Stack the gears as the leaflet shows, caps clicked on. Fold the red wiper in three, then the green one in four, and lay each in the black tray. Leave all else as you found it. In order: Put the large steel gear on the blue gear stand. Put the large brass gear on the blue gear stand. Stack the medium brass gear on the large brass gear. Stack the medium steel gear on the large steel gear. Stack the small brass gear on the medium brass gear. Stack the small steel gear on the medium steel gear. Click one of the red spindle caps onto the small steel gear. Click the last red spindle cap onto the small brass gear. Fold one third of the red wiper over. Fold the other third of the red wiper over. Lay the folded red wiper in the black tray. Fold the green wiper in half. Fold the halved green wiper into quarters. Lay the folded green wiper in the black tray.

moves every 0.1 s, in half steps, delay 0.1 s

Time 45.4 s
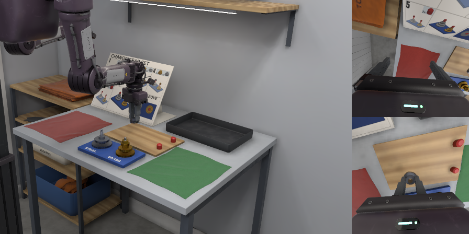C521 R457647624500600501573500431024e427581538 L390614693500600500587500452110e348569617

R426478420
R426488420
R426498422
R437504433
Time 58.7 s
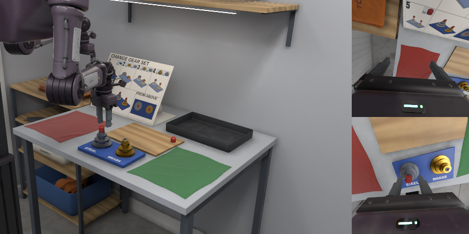C521 R434642597500600501573500431044e421580507 L390614693500600500587500452110e348569617

R602500524
R604508525
R603514523500500500500
R601520522
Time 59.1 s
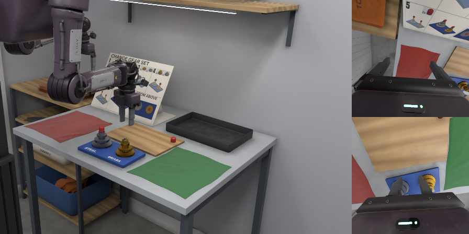C521 R456643603500600500573500431044e419582518 L391614694500600500587500452110e348569617

R601524522
R602526524
R601528522
R599530523
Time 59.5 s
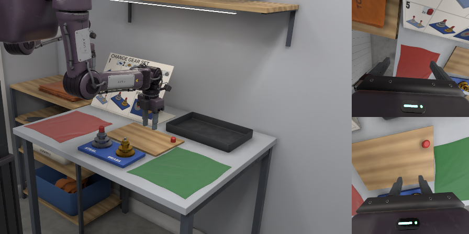C521 R479649608499600500573501431044e427582532 L390614693500600500587500452110e347569617

R598528521
R581522519
R557514512
R531508504
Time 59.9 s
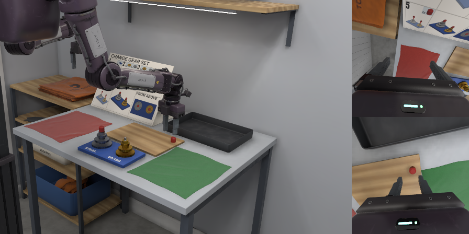C521 R499656613499600500573501431044e441578544 L391614693500600500587500452110e347569617

hold
hold
hold
hold
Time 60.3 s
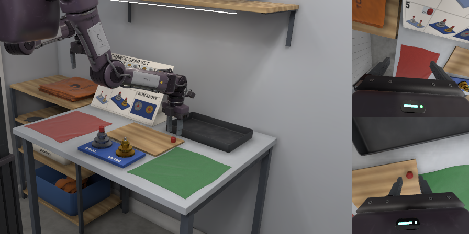C521 R501656613500600500573500431044e444577547 L391614693500600500587500452110e347569617

R498514501
R498530501
R497536499
R496532499
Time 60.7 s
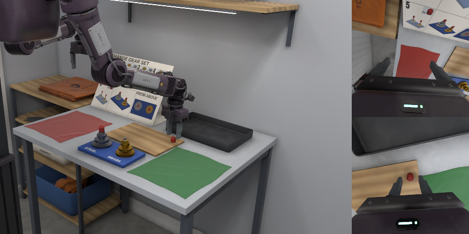C521 R501661614500600500573500431044e445576548 L391614693500600500587500452110e348569617

R496518499
hold
hold
hold
hold
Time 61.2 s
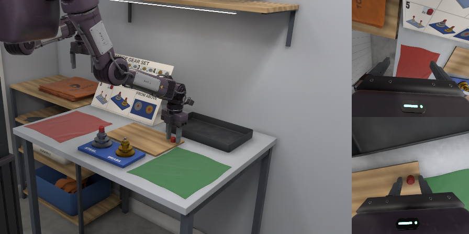C521 R501665614500600500573500431044e446575549 L391614693500600500587500452110e347569617

R499498498500500500466
hold
hold
hold
hold
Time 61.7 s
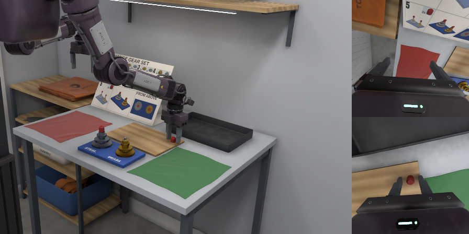C521 R501665614500600500573500431040e446575549 L391614693500600500587500452110e348569617

hold
hold
hold
R497490499
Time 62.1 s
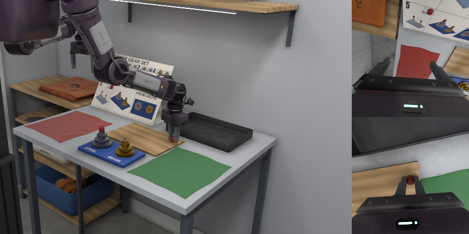C521 R501665614500600500573500431021e446575549 L391614693500600500587500452110e348569617

R497474497
R483454489
R463440473
R442440455
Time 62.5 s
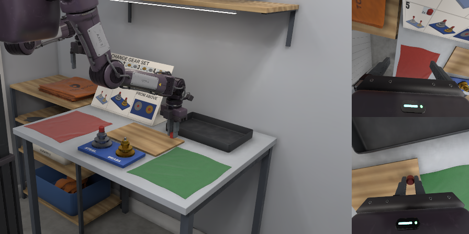C521 R499658612500600500573500431021e443577546 L391614694500600500587500452110e348569617

R425454442
R416466436
R416472434
R416476434
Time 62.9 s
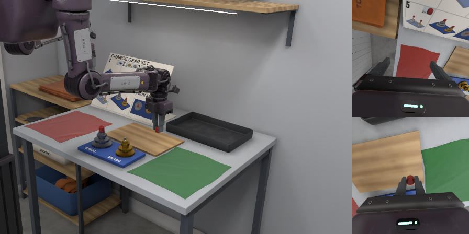C521 R483648600501600501573500431021e428582531 L390614693500600500587500452110e348569617

R414480435
R414488435
R416498434
R428504445
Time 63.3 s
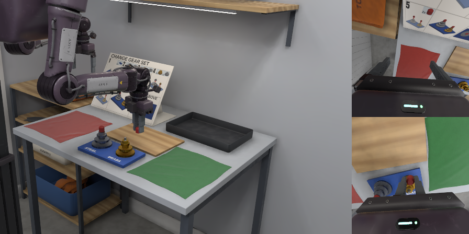C521 R462644584500600500573500431021e411579509 L391614693500600500587500452110e348569617

R451506462
R473504478
R490502491
hold
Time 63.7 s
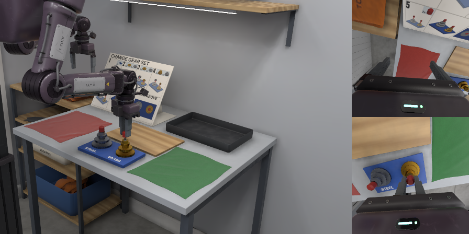C521 R455645578500600500573500431021e408577502 L390614693500600500587500451110e348569617

hold
hold
hold
hold
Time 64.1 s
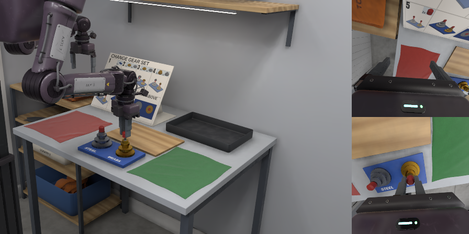C521 R455645579500600500573500431021e408577502 L391614693500600500587500452110e348569617

hold
R499500498
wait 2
R499502498
R499506498
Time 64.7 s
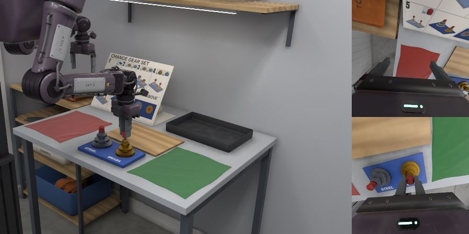C521 R455646578500600500573500431021e408577502 L391614693500600500587500452110e348569617

R502508499
R500508500
R499506498
hold
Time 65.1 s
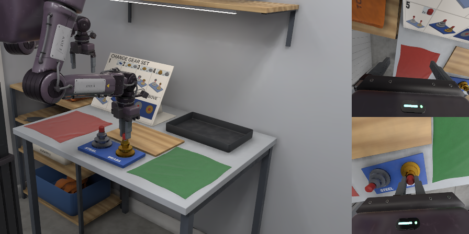C521 R455648579500600500573500431021e408577502 L390614693500600500587500452110e348569617

hold
R499504498
R499508498
R499508498
R499510498
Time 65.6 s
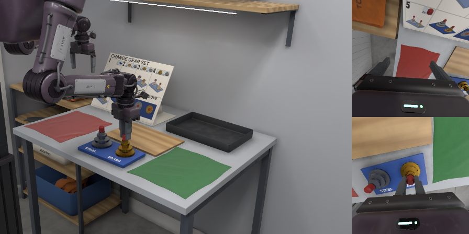C521 R455648579500600500573500431021e408577502 L390614693500600500587500452110e348569617

R499512496
R499508496
R499504496
R499500496
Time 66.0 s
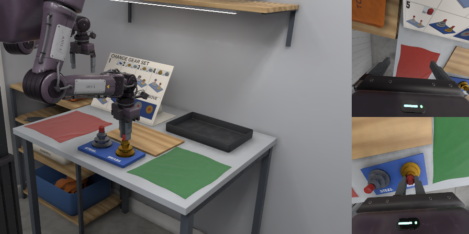C521 R455648579500600500573500431021e408577502 L390614693500600500587500452110e347569617

R499496496
R499492496
hold
hold
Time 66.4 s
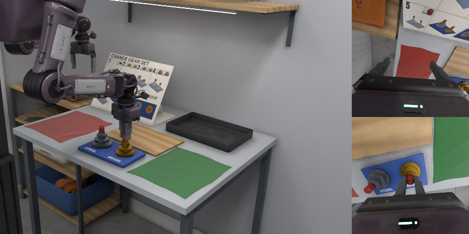C521 R455648579500600500573500431021e408577502 L391614694500600500587500452110e348569617

R499490496500500500523
hold
hold
hold
hold
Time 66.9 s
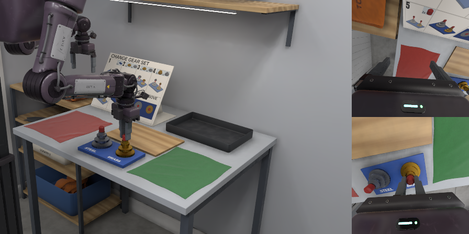C521 R455648579500600500573500431026e408577502 L391614693500600500587500452110e348569617

hold
L502504495
R500496500 L507510483500502500500
R500488500 L513522464
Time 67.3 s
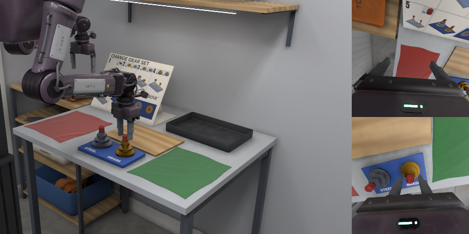C521 R455647578500600500573500431044e408577502 L391614693500600500587500451110e347569617

R497480499 L521538444500504500500
R492476503500498500500 L527548431500506500500
R484476510500496500500 L529552424500508500500
R477480519500494500500 L531554424500508500500
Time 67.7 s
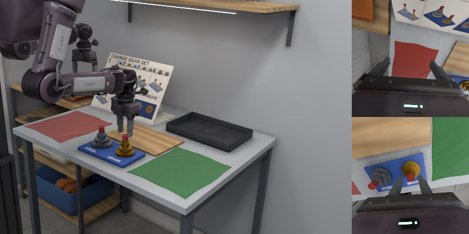C521 R454643579500600500573500432044e408577502 L396624680500600500585500448110e345575607

R468488524500492500500 L529556424500506500500
R465494527500492500500 L529554426499506498500
R469496526500492500500 L529554424499506498500
R474498522500492500500 L529554426500506500500
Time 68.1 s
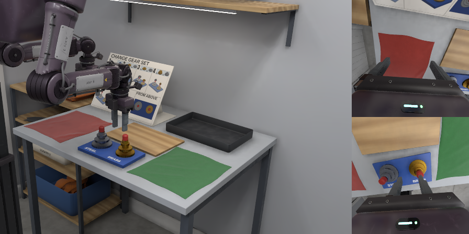C521 R448641584500600500577500436044e411577502 L402635666500600500583500444110e341578601

R478500516 L528552429500506500500
R483500512500496500500 L522542442500506500500
R488498508 L513528459499504498500
R493498505 L507514477
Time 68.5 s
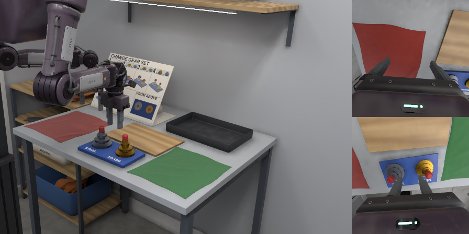C521 R444641588500600500579500439044e415578503 L408646651499600500580501441110e338579598

hold
hold
L499498498
hold
B502504500
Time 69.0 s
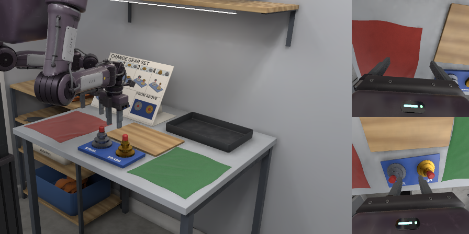C521 R443641589500600500580500440044e415578503 L409648648500600500580500440110e338580597

B509514499
B518526497
L493502509500500500500 B525536496
B528541497
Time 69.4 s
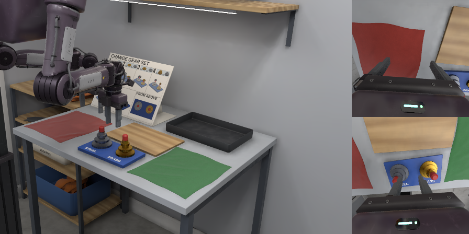C521 R440641594500600501579501439044e412578509 L407647652500600500580500440110e335580603

B526538497
B519529498
B510515499
hold
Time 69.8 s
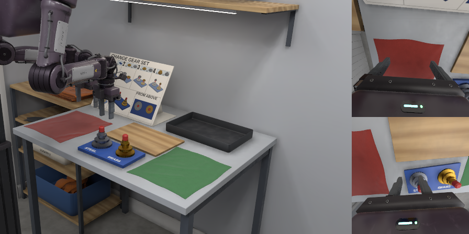C521 R431641614500600499579499439044e403578526 L398649673500600499579499439110e326580621

hold
hold
hold
hold
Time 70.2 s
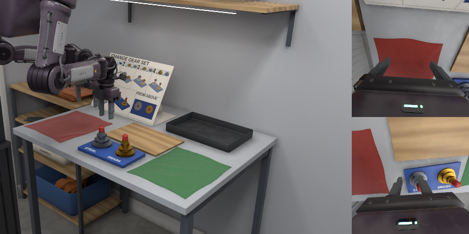C521 R432641611500600500579500438044e402578526 L399647670500600501579501439110e326580622

hold
L497498499
hold
hold
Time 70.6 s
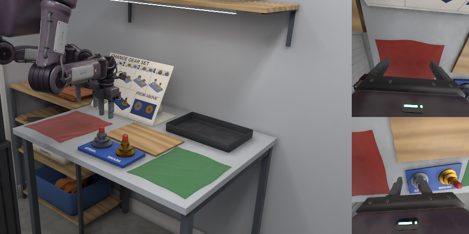C521 R431641613500600500579500438044e402578527 L398648672500600500579500439110e326580622

R497500497500498500488 L497498497500502500460
R487502498500488500500 L485500494500510500460
R472506499500476500500 L470502487500520500460
R458512495500464500500 L452506477500534500500
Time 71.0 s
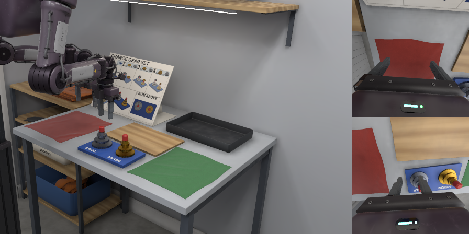C521 R429641613500600500583500444037e403578526 L397648671500600500576500434110e323580620

R449514492500454500500 L438508469500546500500
R447514493500450500500 L433508466500550500460
R447516495500450500500 L431508467500552500460
R447516495500450500500 L431508467500552500461
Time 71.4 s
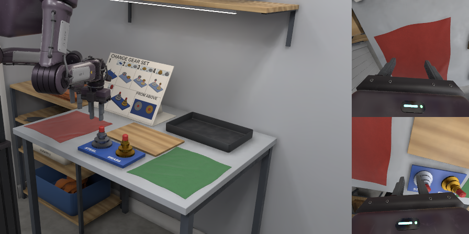C521 R420644612500600500596500471032e407577523 L385650665500600500553500415071e315582616

R447516495501450502500 L432508469498550501500
R447514495501450502500 L431508467498550501500
R447514495500452500500 L431508467500552500500
R447516493500452500500 L433508466500552500500
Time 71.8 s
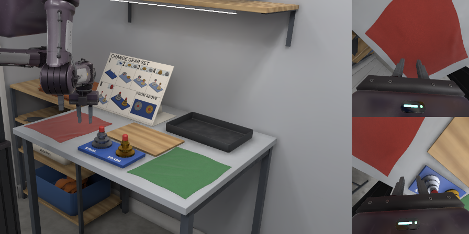C521 R408648611500600500600500510032e413577523 L370651658500600500516500401032e302582610

R447516493501450502500 L433510466500550500500
R447516493501450502500 L431510467500550500500
R447514495500450500500 L431508467498552501500
R449514494500452500500 L433508466498552501500
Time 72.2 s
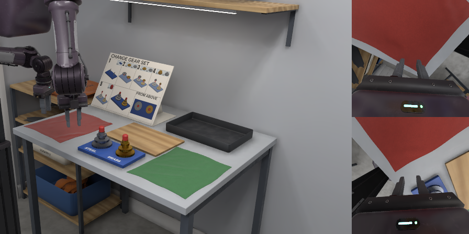C521 R395652610500600500586500551032e422578528 L353654650500600500471500404032e281575612

R451514494501452502500 L436508467500548500500
R458512495501460502500 L450506473500538500500
R469510496500470500500 L466504482500526500500
R483506495500484500500 L483502489500512500500
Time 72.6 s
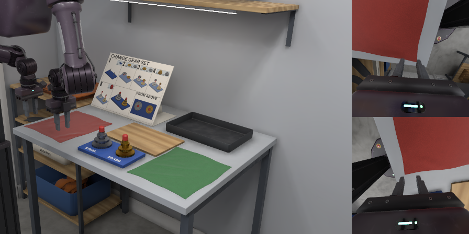C521 R386655609500600500567500574032e425579532 L341655645500600500443500418032e270568616

hold
R501498497 L501498497
hold
hold
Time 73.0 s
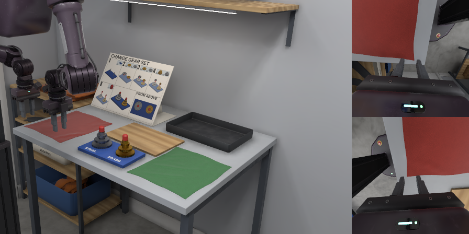C521 R384656609500600500561500579032e426579534 L339656644500600500439500421032e267566617

hold
R500500500
hold
hold
hold
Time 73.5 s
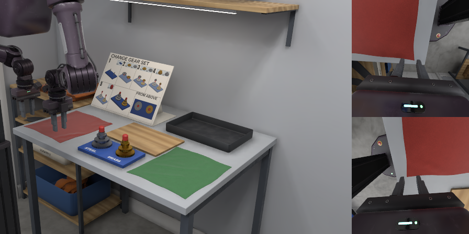C521 R384656609500600500562500579032e426579534 L339656644500600500439500421032e267566617

R501514497 L499514498
R502530499 L500530500
R500542500 L500542500
R499548498 L502548499
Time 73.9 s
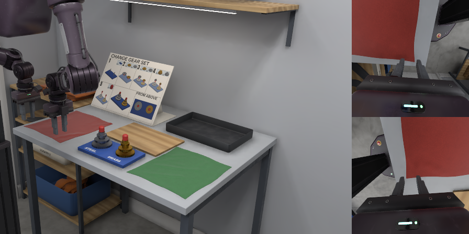C521 R384660609500600500562500579032e427579535 L339660644500600500439500421032e268566618

R501540497 L499540498
R501528497 L499526498
R501514497 L499514496
hold
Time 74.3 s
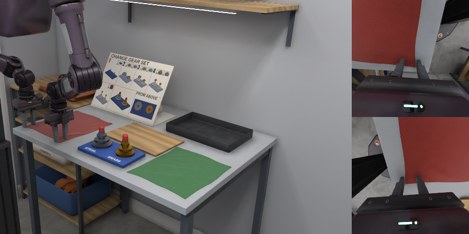C521 R384668610500600500562500579032e428579539 L339668644500600500439500421032e269567620

hold
R505502502500498500490 L503502503500500500490
R509502507500498500490 L509500507500500500490
R510502511500500500490 L510500511500500500490
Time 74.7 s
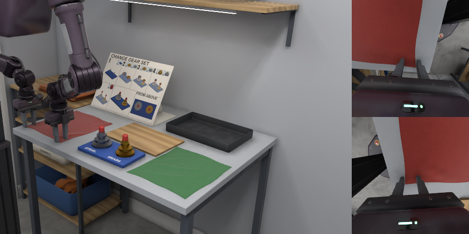C521 R385668610500600500561500579032e428579540 L340668645500600500439500421032e270567620

R510502511500500500490 L510502511
R509502507500500500490 L506502506501500502490
R505502502500500500492 L503500503501500502490
R504502499500500500494 L500500500500500500494
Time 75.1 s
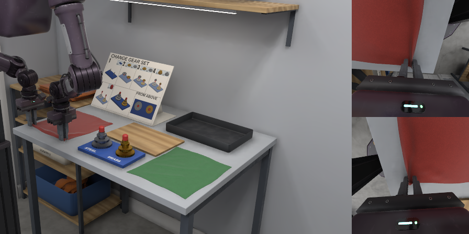C521 R386668613500600500561500579008e427580541 L341668647500600500439500421012e272569621

L500502500500500500494
L499500498500500500494
hold
hold
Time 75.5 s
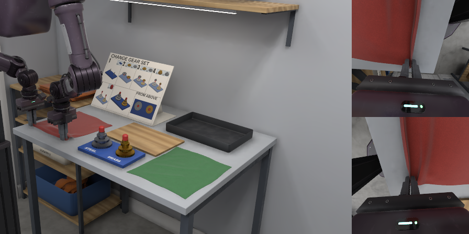C521 R386668613500600500561500579003e428580541 L342668647500600500439500421003e272569621

L499500498500500500495
hold
hold
hold
R504488499 L501488502
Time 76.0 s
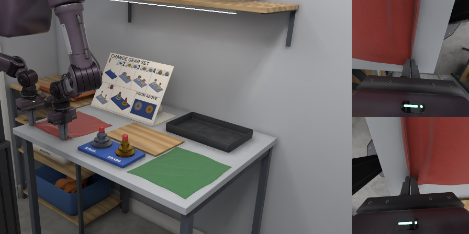C521 R386668613500600500561500579003e428580541 L342668647500600500439501421002e272569621

R508472504 L506470504
R515452514 L516452516
R524440526 L527440529
R537448540 L539446544
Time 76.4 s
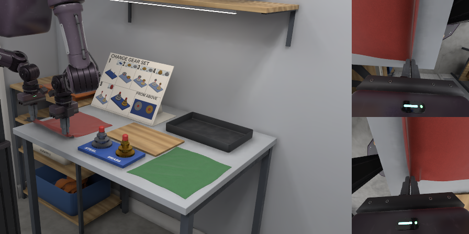C521 R389660615500600500561500579003e426580539 L344660650501600500439501421002e272569620

R547464549 L548464553
R551486556 L554488558
R551510556 L554510558
R544534548 L545532550
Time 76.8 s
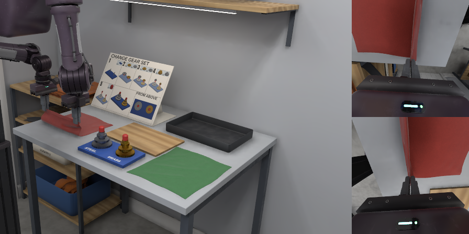C521 R399655627500600500561500579003e420581542 L355655662500600500439500421002e285575624

R531550536 L535548539
R519546519 L521546523
R508532506 L507534508
R502516499 L500516500
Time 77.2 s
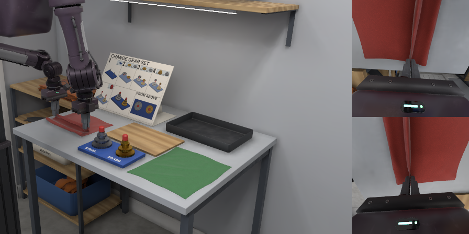C521 R405665634500600500561500579003e423581553 L362665670500600500439500421002e295575632

hold
hold
R501500497 L499500498
hold
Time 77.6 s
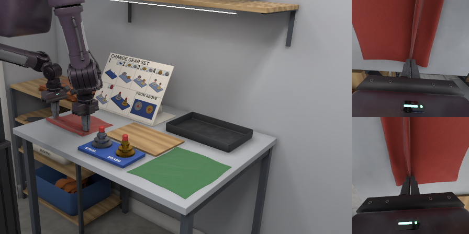C521 R405666634500600500561500579003e424581553 L361666670500600500439500421002e294575632

hold
hold
L501498496
hold
hold
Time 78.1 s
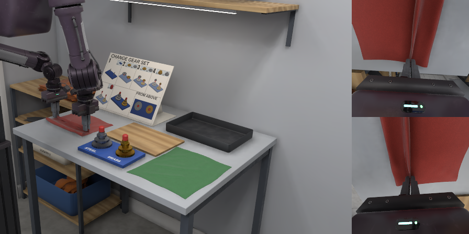C521 R405666634500600500561500579003e424581553 L362666670500600500439500421002e294575632

hold
R499500498500500500529 L499498498500500500530
hold
R499498498
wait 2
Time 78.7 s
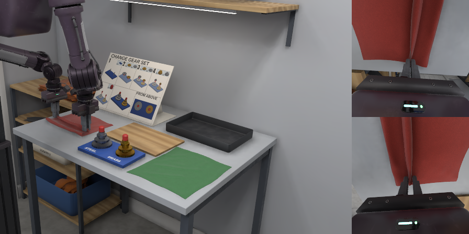C521 R405666634500600500561500579018e424581553 L361666669500600500439500421007e294575632

hold
hold
hold
hold
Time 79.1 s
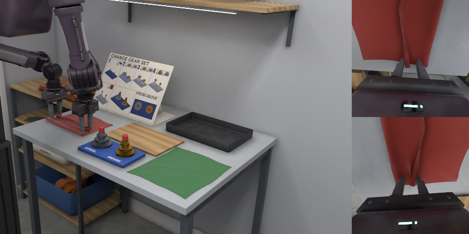C521 R405666634500600500561500579032e424581553 L361666669500600500439500421032e294575632

hold
R499498498
R499496498 L501496497
R501488497 L499488498
R501478497 L499480498
R508468512 L508468510
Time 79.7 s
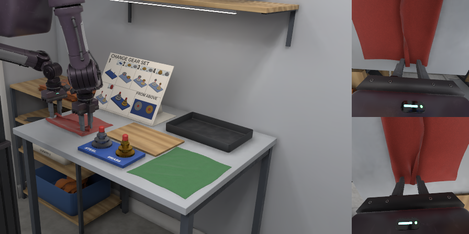C521 R405664634500600500561500579032e423581552 L361664669500600500439500421032e294575632

R525458536 L524456532
R542462560 L540462554
R553480575 L550480571
R557492578500498500500 L554492576
